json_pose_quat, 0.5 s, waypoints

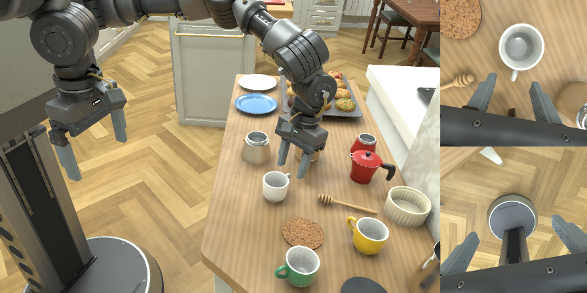R 373 -101 1079, 0 0 -100, 0 -100 0, 110. L 662 200 921, -7 -12 -99, -89 46 0, 51. Camera 758 -433 1425, -34 74 -58, 91 41 0
{"right": {"position": [0.373, -0.101, 1.079], "rotation": [0.000, -1.000, 0.000, 0.000], "gripper": 0.110}, "left": {"position": [0.662, 0.200, 0.921], "rotation": [0.060, 0.520, -0.851, 0.034], "gripper": 0.051}}

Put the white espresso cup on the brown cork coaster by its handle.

{"left": {"position": [0.659, 0.194, 0.874], "rotation": [0.059, 0.521, -0.851, 0.034], "gripper": 0.024}}
